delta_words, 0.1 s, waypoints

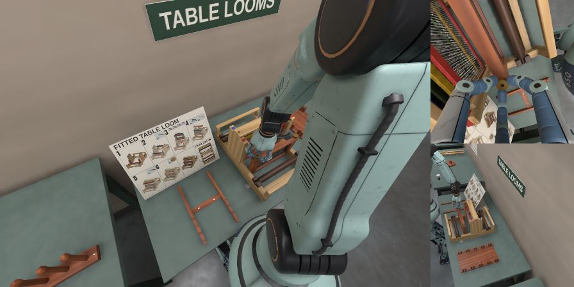R 178 583 363, 0 100 0, -43 0 -90, 20, tips 0 -17 146, 15 9 146, -16 9 146. Base. Head -31 54. Camera 779, 0 81 59, 100 0 0

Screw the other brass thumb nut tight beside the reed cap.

R right 1 down 3 tipaway 0 close 15t500506497i494497497m507494496 B500500500 E501500
